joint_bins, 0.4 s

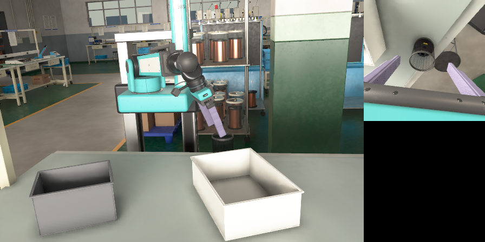R joints -32 96 16 21 -92 -78, 465 374 131, -13 33 -93, -93 -38 -1, 128. Torso joints 673. Camera 1602 458 507, -94 -17 -29, -16 98 -6

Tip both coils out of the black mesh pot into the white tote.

128 112 130 143 144 122 255 128
